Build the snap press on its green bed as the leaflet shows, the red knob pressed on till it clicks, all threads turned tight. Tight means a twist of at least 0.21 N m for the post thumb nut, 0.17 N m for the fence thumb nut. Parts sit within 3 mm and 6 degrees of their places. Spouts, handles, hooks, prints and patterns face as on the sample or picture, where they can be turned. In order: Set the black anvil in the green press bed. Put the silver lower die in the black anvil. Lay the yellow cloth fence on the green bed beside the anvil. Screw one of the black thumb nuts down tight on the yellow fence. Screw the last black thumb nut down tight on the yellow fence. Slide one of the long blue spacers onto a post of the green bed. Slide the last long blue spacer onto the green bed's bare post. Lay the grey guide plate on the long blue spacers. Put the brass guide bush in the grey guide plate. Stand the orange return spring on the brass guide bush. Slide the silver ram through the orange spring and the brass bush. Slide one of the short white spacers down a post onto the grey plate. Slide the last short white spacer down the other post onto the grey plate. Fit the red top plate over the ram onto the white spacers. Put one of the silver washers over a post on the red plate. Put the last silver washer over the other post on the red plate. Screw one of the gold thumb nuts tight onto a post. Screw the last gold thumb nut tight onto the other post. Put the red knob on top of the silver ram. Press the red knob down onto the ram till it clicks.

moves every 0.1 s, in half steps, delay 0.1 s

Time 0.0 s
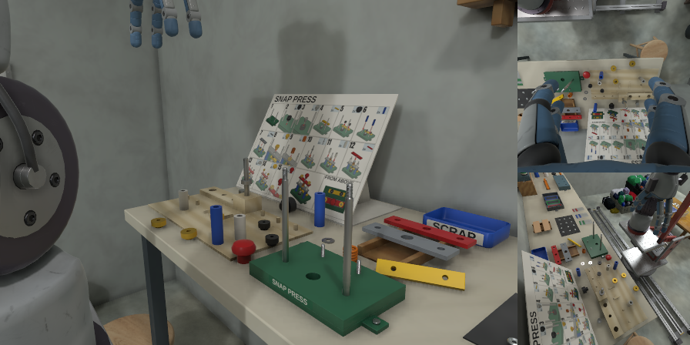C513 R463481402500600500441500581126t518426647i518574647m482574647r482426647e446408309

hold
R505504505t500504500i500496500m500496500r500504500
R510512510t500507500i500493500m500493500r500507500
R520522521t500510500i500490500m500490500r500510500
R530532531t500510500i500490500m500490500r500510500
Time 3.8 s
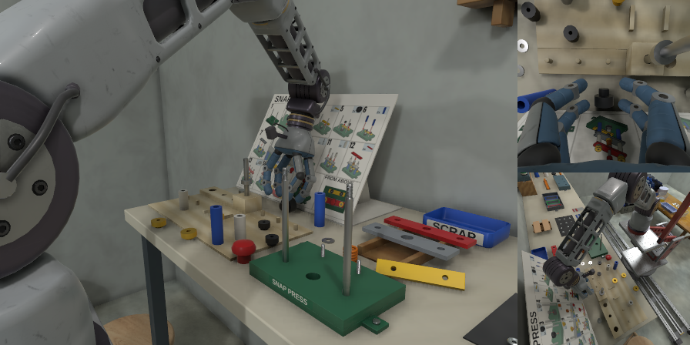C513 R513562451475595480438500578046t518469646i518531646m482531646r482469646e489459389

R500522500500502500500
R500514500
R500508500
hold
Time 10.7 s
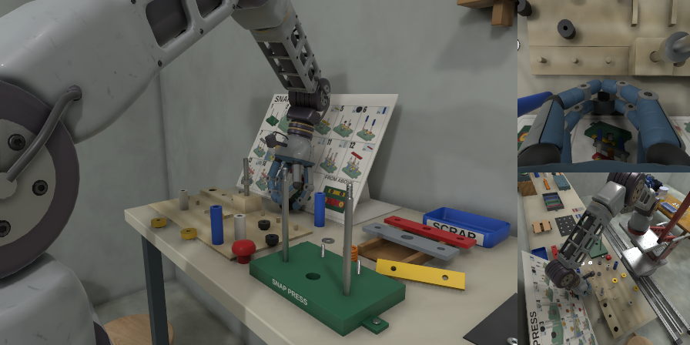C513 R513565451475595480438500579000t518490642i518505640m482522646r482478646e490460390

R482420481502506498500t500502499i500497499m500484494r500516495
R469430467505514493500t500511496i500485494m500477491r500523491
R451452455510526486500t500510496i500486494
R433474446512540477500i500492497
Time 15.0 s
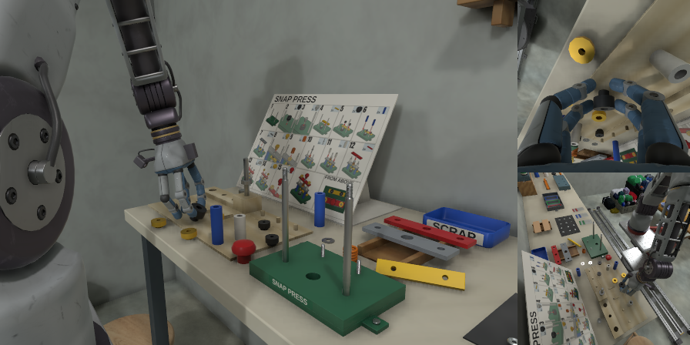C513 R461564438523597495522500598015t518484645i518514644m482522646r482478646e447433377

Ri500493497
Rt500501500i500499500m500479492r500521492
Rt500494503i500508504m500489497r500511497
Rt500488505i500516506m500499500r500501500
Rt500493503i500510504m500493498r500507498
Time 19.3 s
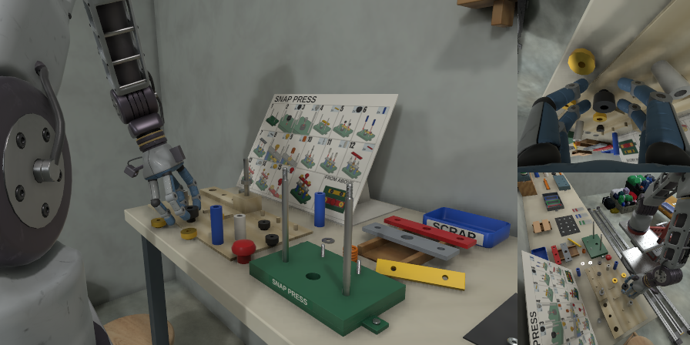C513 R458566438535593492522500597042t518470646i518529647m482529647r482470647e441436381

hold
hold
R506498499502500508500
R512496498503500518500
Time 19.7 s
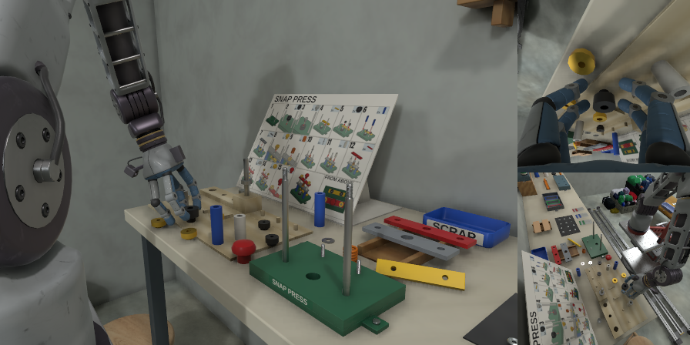C513 R458566438535593492522500597044t518470646i518530647m482530647r482469647e441436381

R517494495505500527500
R515496495506500533500
R518494497507500537500
R516496499509500535500
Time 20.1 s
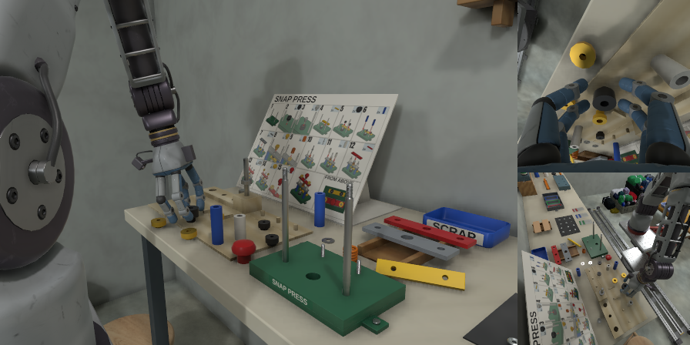C513 R460565437519598495523500597044t518470646i518530647m482530647r482469647e447433377

R514494497507500525500
R509496496505500515500
R506498499
hold
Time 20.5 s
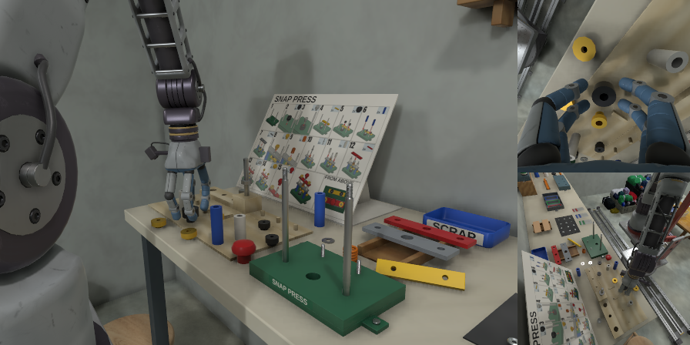C513 R462564437501600500523500597044t518470646i518530647m482530647r482469647e454431374

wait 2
Rt500503500i500496500m500496500r500504500
Rt500505500i500495500m500495500r500505500
Ri500495500m500495500r500505500
Rt500505500i500495500m500495500r500505500
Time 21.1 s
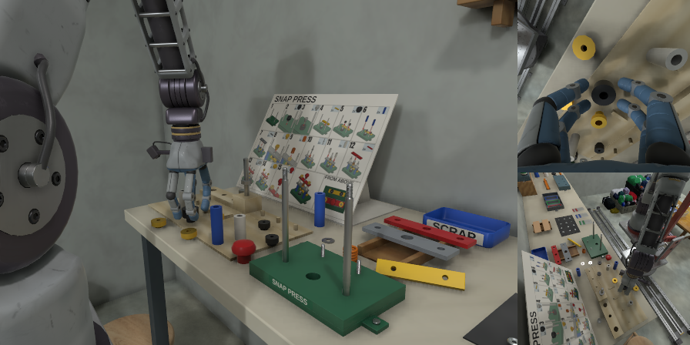C513 R463564437500600500523500597039t518473646i518528647m482528647r482472647e455431374

Rt500505500i500495500m500495500r500505500
Ri500495500m500495500r500505500
Rt500504500i500495500m500495500r500505500
Rt500504500i500495500m500495500r500505500
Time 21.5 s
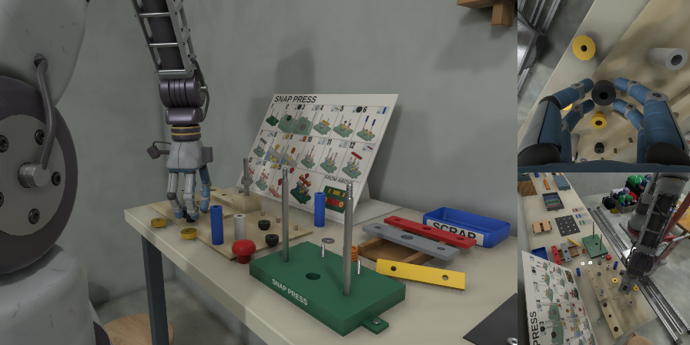C513 R463564437500600500523500597028t518478646i518523647m482522647r482477647e455431374

Rt500504500i500495500m500495500r500505500
Rt500504500i500495500m500495500r500505500
Rt500499500i500499500m500495500r500505500
Rt500499500i500501500m500495500r500505500
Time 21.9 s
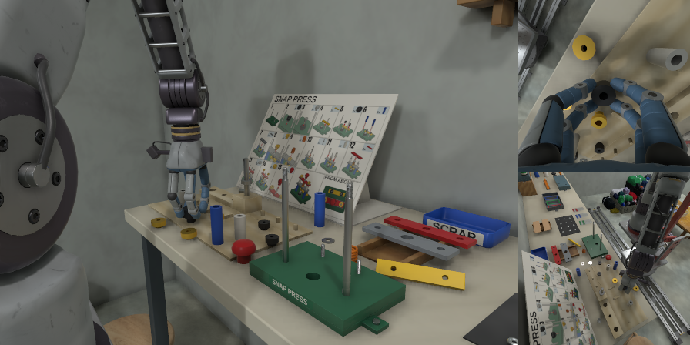C513 R463564437500600500523500597018t518483647i518517647m482516647r482483647e455431374

Rm500495500r500505500
Rt500503499i500495498m500496498r500505498
Rt500510496i500485494m500488494r500512494
Rt500513495i500481492m500483491r500517491
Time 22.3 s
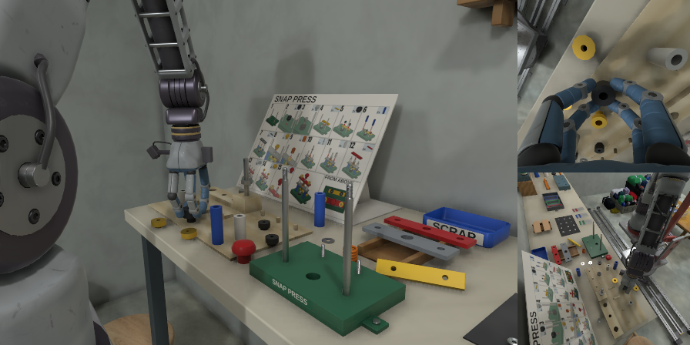C513 R463564437500600500523500597018t518483646i518516646m482512646r482488647e455431374

Rm500485493r500515493
Ri500484494
hold
hold
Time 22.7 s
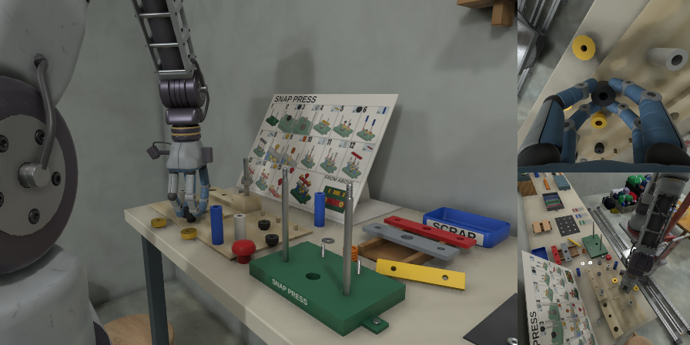C513 R463564437500600500523500597014t519484646i518515646m482510645r482489645e455431374

Ri500483493
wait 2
R503484495
R510468488
R523450471
R536442454
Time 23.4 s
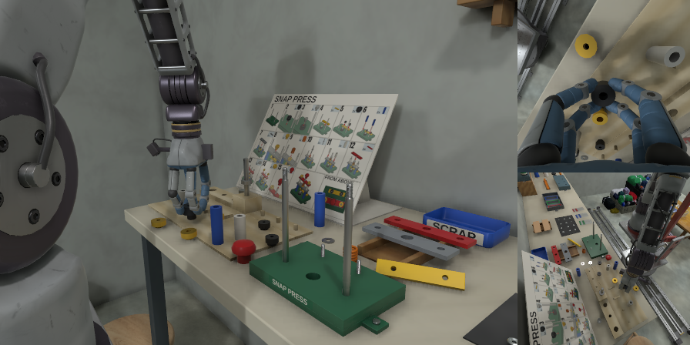C513 R463562436500600500523500597014t519484646i518515646m482510645r482489645e455429372

R549436436t499512495i500481492m500485494r500516493
R557438428498500500500t499514494i500478490m500483492r500518491
R564440420t499516493i500476489m500481491r500520490
R566440418
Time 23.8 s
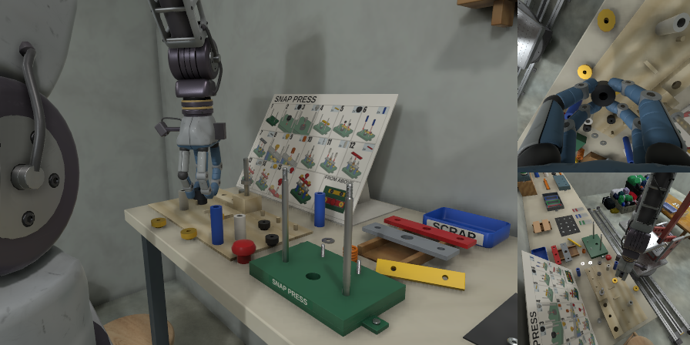C513 R472550425500600500523500597014t519485646i518514646m482510645r482489645e457421358

R565440416500498500500
R564442418
R564444418
R566444418
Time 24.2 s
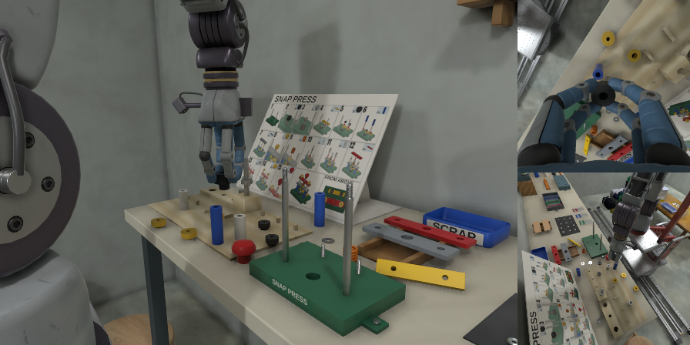C513 R485538408500600501522499598013t519485646i518514646m482509645r482489645e459413341

R566442418
R566442418
R566442418
R566446418
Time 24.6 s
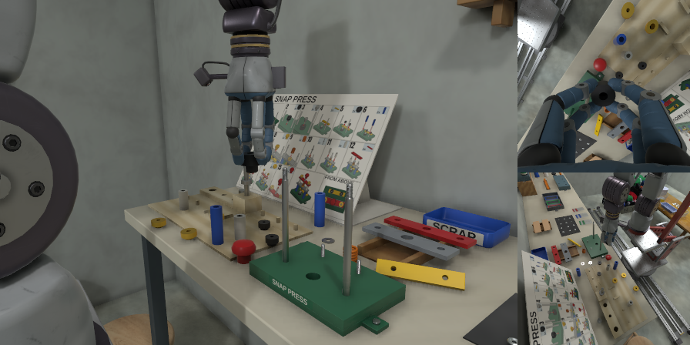C513 R498526392500600501522499598013t519485646i518514646m482509645r482489645e457410326

R566456418498498498500
R563474423
R555508435
R541544449
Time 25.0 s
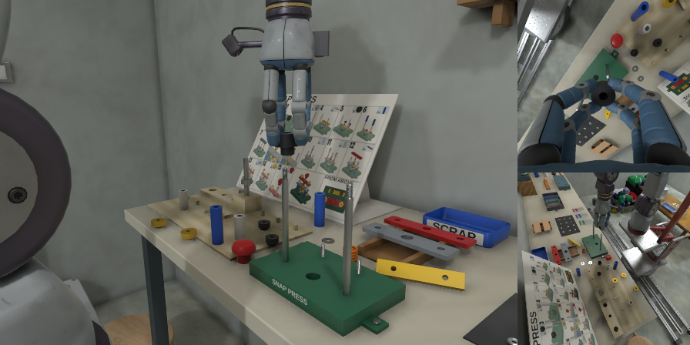C513 R510518377500600500521500598013t519485646i518514646m482509645r482489645e454408316

R527580468
R515602483
R507614495
R502614500500500500500
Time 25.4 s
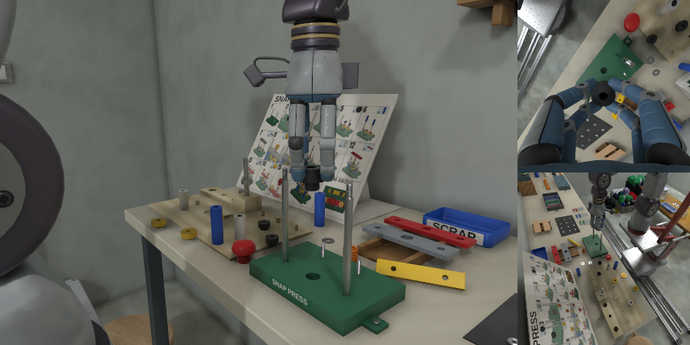C513 R517532368500600500521500598013t519485646i518514646m482509645r482489645e461409321

R500602502
R500584500i501476488r501520491
R500556500
R500534500
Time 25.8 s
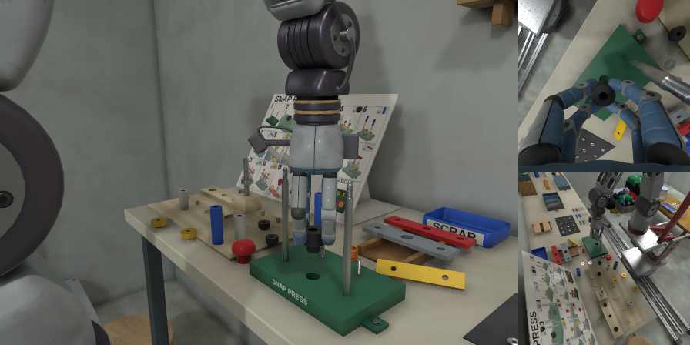C513 R518552368500600500521500598013t519485646i518514646m482509645r482489645e474414331

R500516500
hold
hold
hold
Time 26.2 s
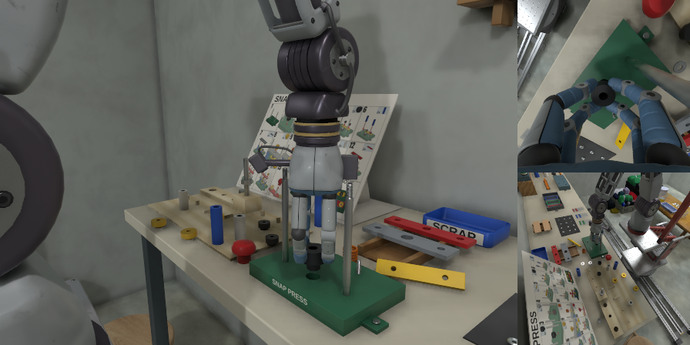C513 R518557368500600500521500598013t519485646i518514646m482509645r482490645e477416334

Rm501482492r501519491
hold
hold
R500502500
R500506500
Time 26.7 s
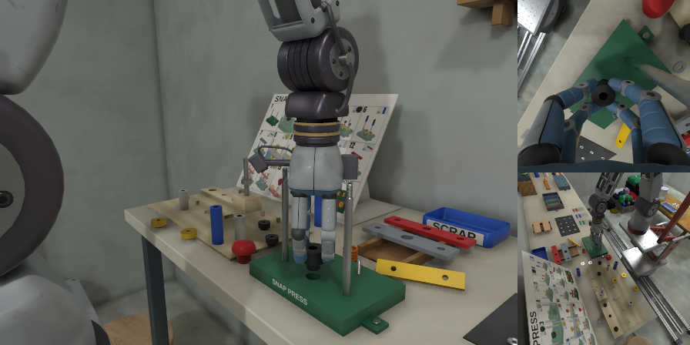C513 R518557368500600500521500598013t519485646i518514646m482509646r482490646e477415334

R500510502500500502500
R500510502
R500512502
R500510500m501483492r501519491
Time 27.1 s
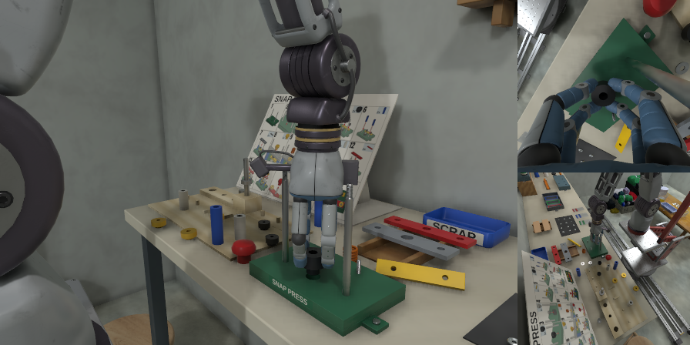C513 R518559368499600500521500598013t519485646i518514646m482509646r482490646e479416335

R500512500i501475487m501483491r501519491
R500510500
R500512500
R500512500
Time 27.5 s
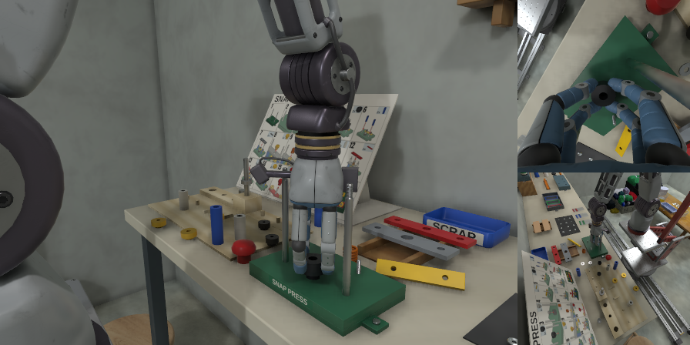C513 R518562368499600500521500598013t519485646i518514646m482509645r482490646e480417337

R500512500
R500508500
hold
hold
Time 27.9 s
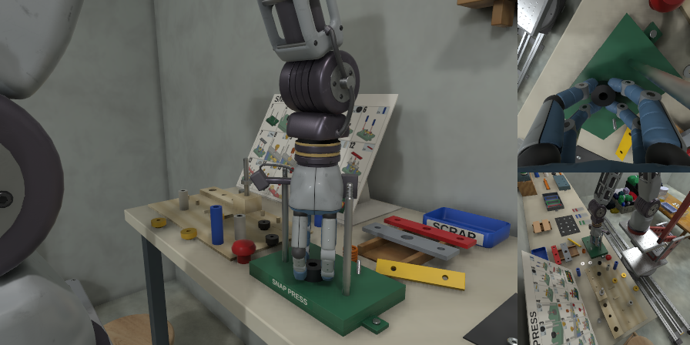C513 R518564368499600500521500598013t519485646i518514646m482509645r482490646e482418338

Rt500512495i501482492m501488495r501514494
Rt500503499i500495498m500496499r500504499
Rt500499500i500501500m500501500r500499500
R500500500
Rt500499500i500501500
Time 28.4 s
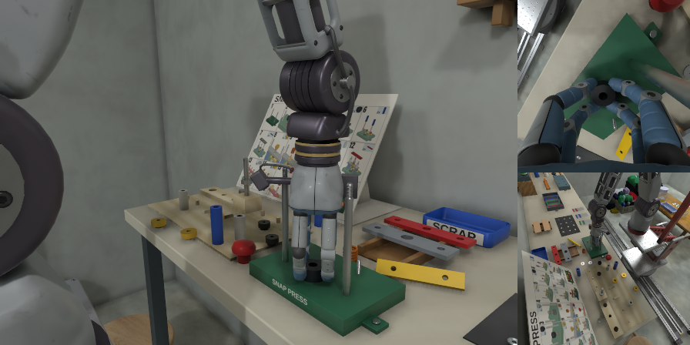C513 R518564368499600500521500598016t519484646i518515646m482510646r482488646e482418338

Rm500500499r500500499
Rt500497500i500503500m500503500r500497500
Rt499492500i500508500m500511500r500490500
Rt499490500i500509500m500515500r500487500
Rt499495500i500505500m500510500r500491500
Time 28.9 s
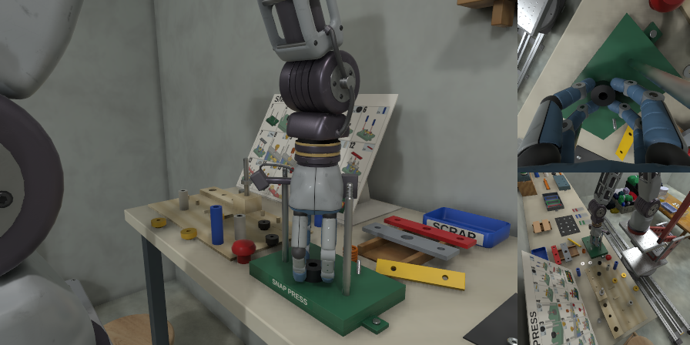C513 R518564368499600500521500598024t519479646i518519646m482515646r482484646e482418338

R500494500t500500501r500496500
R500480500m500500501r500500501
R500460500t500502500
R500436500
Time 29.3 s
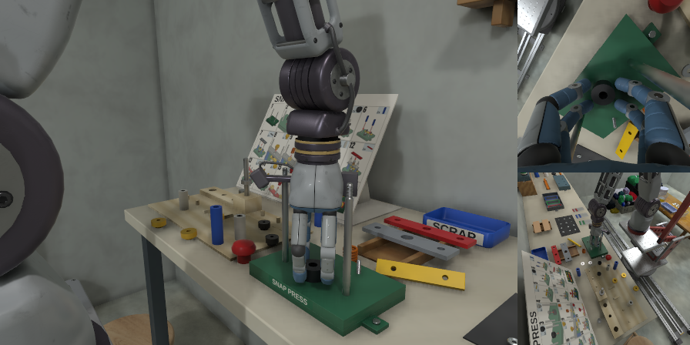C513 R518562368499600500521500598033t518475647i518524646m482524646r482475646e481418337

R500416502
R501400506
R505398515500498500500
R509414535500496500500
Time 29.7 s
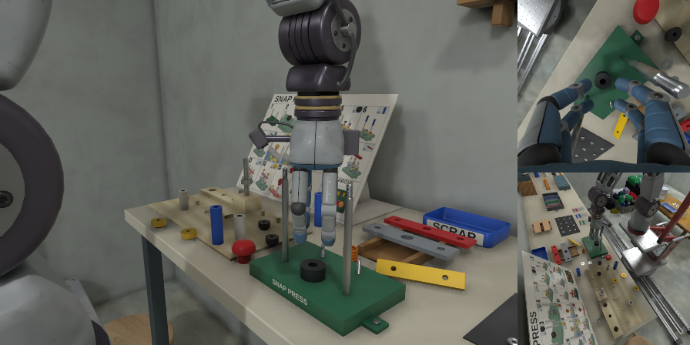C513 R518546368499600500521500598032t518476646i518524646m482524647r482476647e470412329

R518442560500494498500
R524472585499490496500
R527494601499486494500
R529510608499482494500
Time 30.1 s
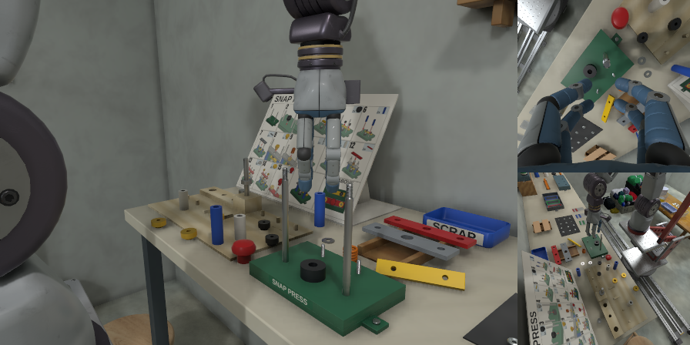C513 R521533379501600500516500599032t518476646i518524646m482524647r482476647e467411328

R527516609500478492500
R519518610500474490500
R505516611500474490500
R487518612502474489500
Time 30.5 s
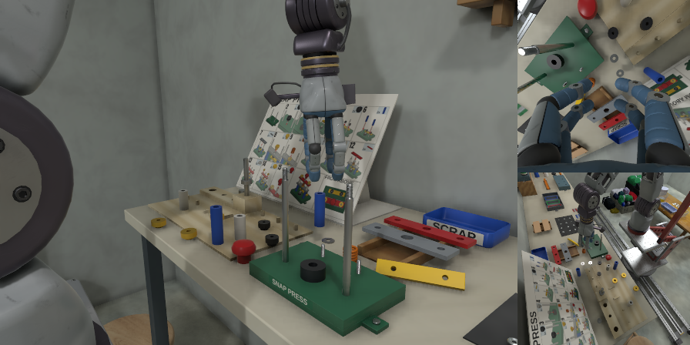C513 R526536401506600499502501600032t518476646i518524646m482524647r482476647e474417342

R472518609502474489500
R459518606502474489500
R455518604504474489500
R451518603504474491500
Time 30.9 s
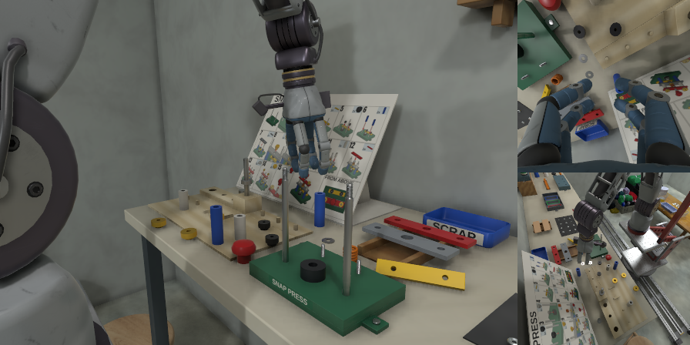C513 R522539423513599501484501599032t518476646i518524646m482524647r482476647e474423356

R450518601504474491500
R450518601504474491500
R450518601504474491500
R450518601504474491500
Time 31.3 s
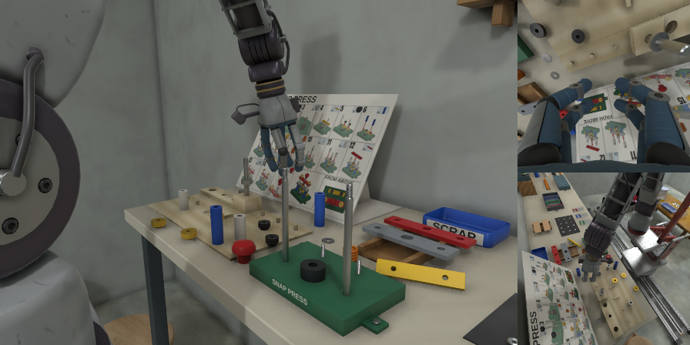C513 R512543444519598506466500594032t518476646i518524646m482524647r482476647e470429367

R450518601504476491500
R450518601507478493500
R450520601505482493500
R450520599503486495500
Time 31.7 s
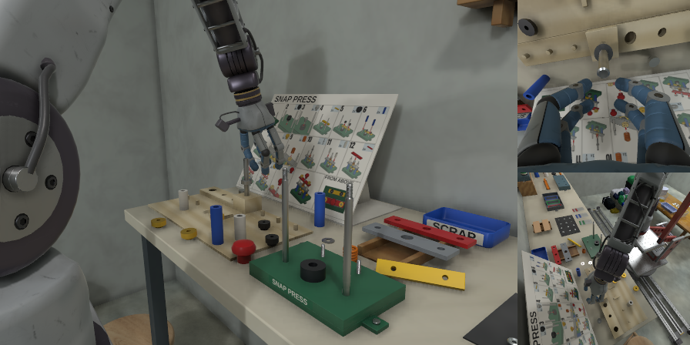C513 R502547465523596512451501587032t518476646i518524646m482524647r482476647e466437379

R455526592504490497500
R464532576
R476536554502498500500
R485534529
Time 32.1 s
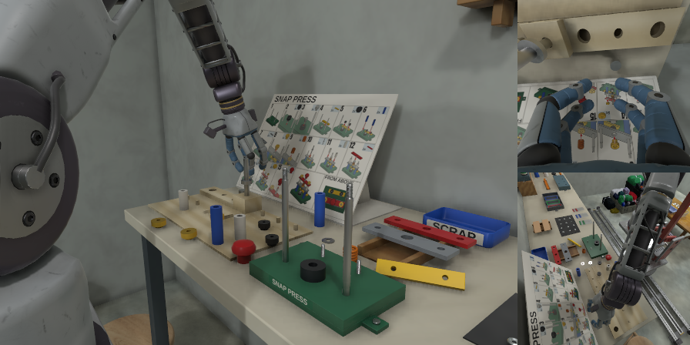C513 R493552483524596516445500583032t518476646i518524646m482524647r482476647e462448391

R496522511
R500510502
hold
hold
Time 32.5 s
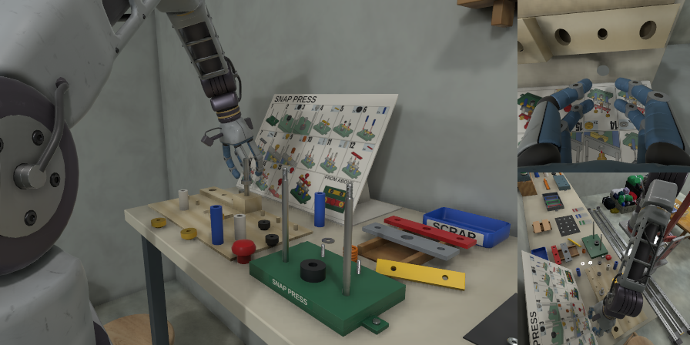C513 R491557487524596516444500583032t518476646i518524646m482524647r482476647e462453394

R500500500
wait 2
R500512500
R500524498
R500536498
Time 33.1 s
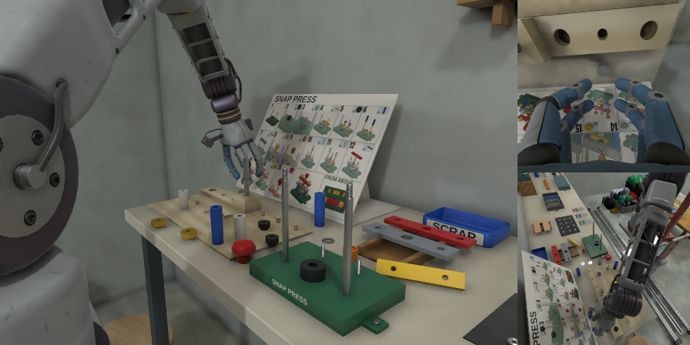C513 R491558487524596516444500583032t518476646i518524646m482524647r482476647e462453394

R498538500
R498532500
R500520500
R500508500
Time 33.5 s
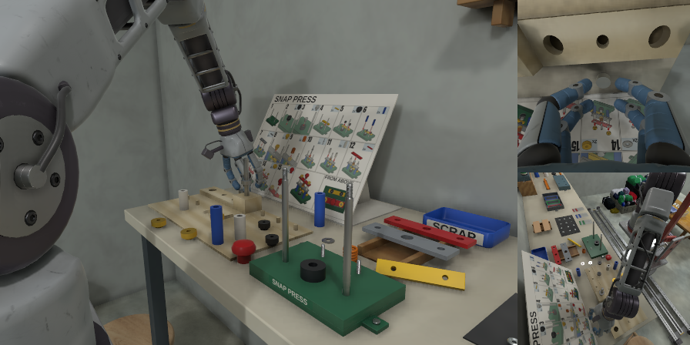C513 R491565487524596516444500583032t518476646i518524646m482524647r482476647e462456396

hold
R500500500
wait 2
Rt500503500i500497500m500496500r500504500
R498502500t500504500i500496500m500495500r500506500
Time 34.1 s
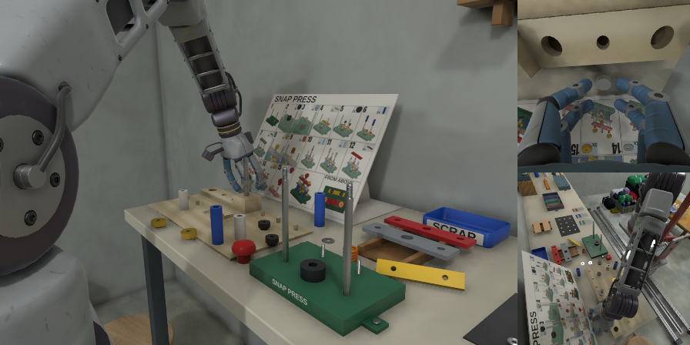C513 R491566487524596516444500583032t518476646i518524646m482524647r482476647e462456397

Rt500504500i500496500m500495500
Rt500504500i500496500m500495500r500506500
Rt500504500i500496500m500495500r500506500
Rt500504500i500496500m500495500r500506500
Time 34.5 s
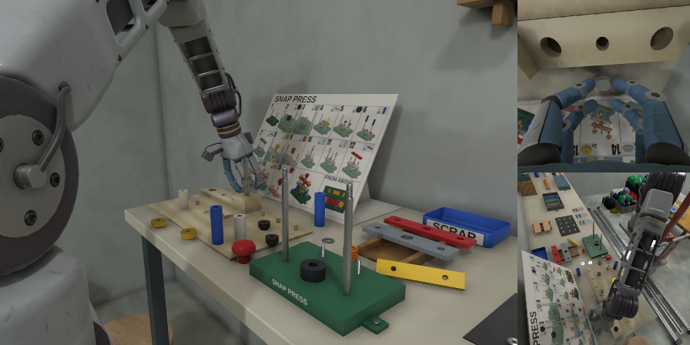C513 R491566487524596516444500583022t518481646i518520646m482518647r482483647e462457397

Rt500504500i500496500m500495500r500506500
Rt500499500i500501500m500495500r500506500
Ri500501500m500495500r500506500
Rm500494500r500506500
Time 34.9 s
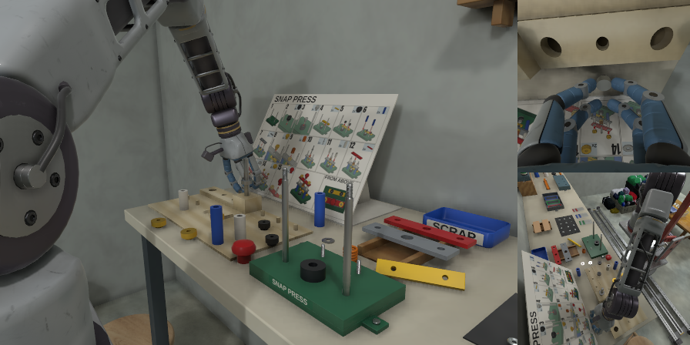C513 R491566487524596516444500583020t518482647i518519647m482512647r482490647e462457397

Rm500494500r500505500
Rm500494500
Rt500505499i500493498m500494497r500507497
Rt500501500i500498500m500497499r500502499
Rr500503499
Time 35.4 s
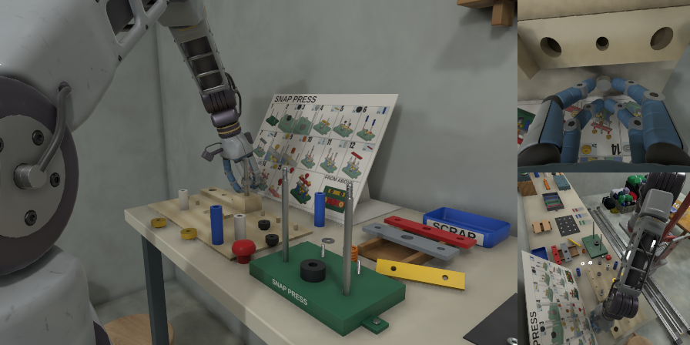C513 R491566487524596516444500583020t518482647i518518647m482507647r482494648e462457397

Rt500504498i500494498m500491496r500509496
Rt500509497i500487495m500484493r500516493
Rt500512495i500483493m500481490r500519490
Rt500511496
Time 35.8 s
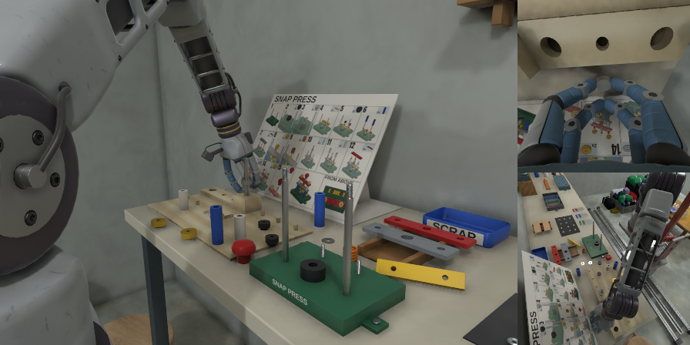C513 R491566487524596516444500583018t518483646i518517646m482506647r482495647e462457397

hold
Rm500482491
R500492500
R500476500
R504452497
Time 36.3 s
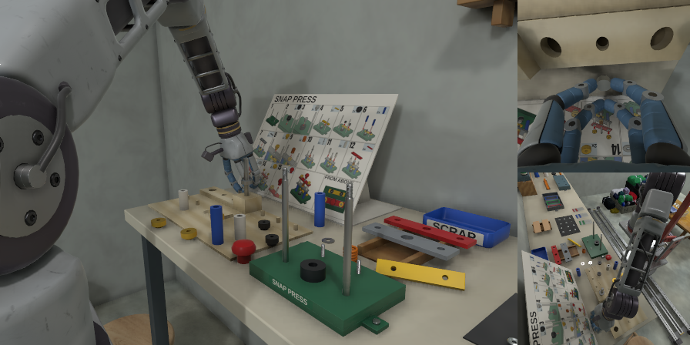C513 R491566487524596516444500583016t518484646i518517646m482506647r482495647e462456397

R506430489
R515418471500502500500
R526422446500504500500
R538440423500510500500
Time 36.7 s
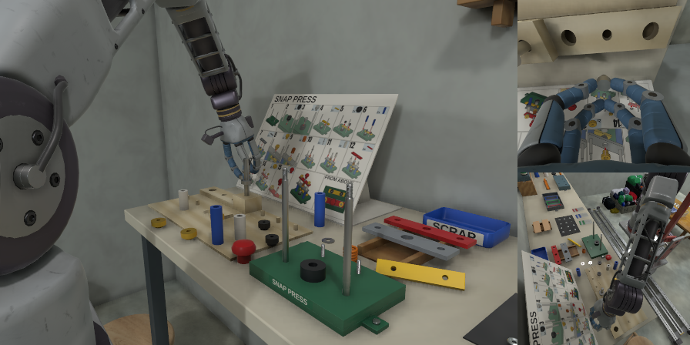C513 R492553485525596516445500583016t518484646i518517646m482506647r482495647e462449392

R545460408500518500500
R552476398498524500500
R553482394498530500500
R553482394498536500500
